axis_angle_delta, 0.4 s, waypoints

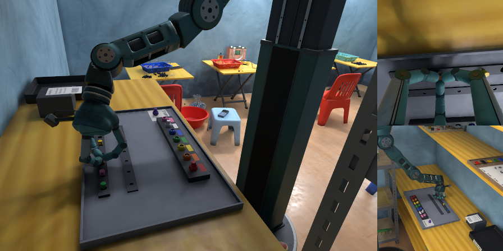R 570 8 25, 0 0 -100, -73 -68 0, 6, tips 0 -12 137, 10 6 137, -10 6 137. Base. Camera 671 536 394, -50 -74 -46, -84 54 5

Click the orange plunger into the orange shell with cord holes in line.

position: 0.0 0.0 1.2; gripper: 0.5; thumb: 0.0 1.9 -1.5; index: -2.3 -1.3 -2.3; middle: 2.3 -1.3 -2.2
base: 0.0 0.0 0.0
